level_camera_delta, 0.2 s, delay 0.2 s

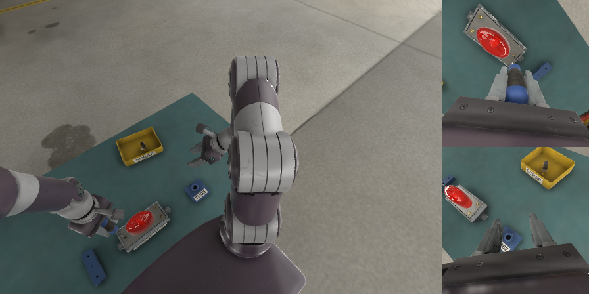R -103 676 429, -73 69 4, 5 -1 100, 50. L -338 666 179, 2 100 -3, -31 -2 -95, 30. Base. Camera 854, 0 82 58, 100 0 0

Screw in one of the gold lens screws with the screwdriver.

R500500500 L499505497499607501491 B500500500
